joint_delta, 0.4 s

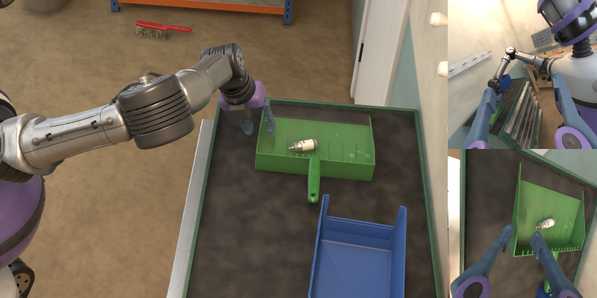R joints -40 133 31 105 -85 51 6, 552 -355 78, 41 -8 -91, 58 -74 33, 32. L joints 70 25 -15 101 -46 83 -30, 363 112 409, -39 -92 -7, -91 40 -13, 100. Torso joints 243. Camera -243 -1206 1106, 46 56 -69, 78 -62 2

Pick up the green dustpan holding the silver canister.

R456509481507449448543500
